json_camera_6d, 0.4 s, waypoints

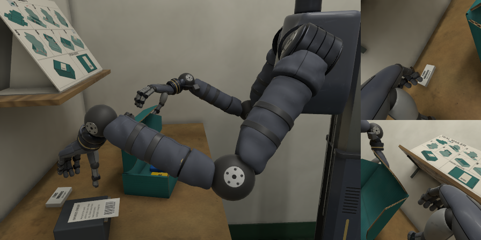R -127 -42 1067, -51 85 -14, -60 -46 -65, 57, tips 15 11 124, 21 83 126, 4 83 125, -13 84 122, -27 86 109. L -261 154 758, -5 94 35, 80 25 -55, 75, tips 15 -1 124, 21 -91 125, 4 -92 125, -13 -93 122, -28 -94 108. Base. Camera 487, -4 -95 -31
{"right": {"position": [-0.127, -0.042, 1.067], "rotation": [0.622, 0.245, -0.744, -0.599, -0.464, -0.653], "gripper": 0.057, "thumb": [0.015, 0.011, 0.124], "index": [0.021, 0.083, 0.126], "middle": [0.004, 0.083, 0.125], "ring": [-0.013, 0.084, 0.122], "little": [-0.027, 0.086, 0.109]}, "left": {"position": [-0.261, 0.154, 0.758], "rotation": [0.599, -0.252, 0.760, 0.799, 0.246, -0.548], "gripper": 0.075, "thumb": [0.015, -0.001, 0.124], "index": [0.021, -0.091, 0.125], "middle": [0.004, -0.092, 0.125], "ring": [-0.013, -0.093, 0.122], "little": [-0.028, -0.094, 0.108]}, "base": [0.000, 0.000, 0.000]}

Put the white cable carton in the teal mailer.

{"right": {"position": [-0.127, -0.042, 1.068], "rotation": [0.622, 0.244, -0.744, -0.599, -0.464, -0.653], "gripper": 0.058, "thumb": [0.015, 0.010, 0.124], "index": [0.021, 0.083, 0.126], "middle": [0.004, 0.083, 0.125], "ring": [-0.013, 0.084, 0.122], "little": [-0.027, 0.086, 0.109]}, "left": {"position": [-0.371, 0.188, 0.807], "rotation": [0.340, -0.361, 0.868, 0.934, 0.234, -0.269], "gripper": 0.075, "thumb": [0.015, -0.001, 0.124], "index": [0.021, -0.091, 0.125], "middle": [0.004, -0.091, 0.125], "ring": [-0.013, -0.093, 0.122], "little": [-0.028, -0.094, 0.107]}, "base": [0.000, 0.000, 0.000]}
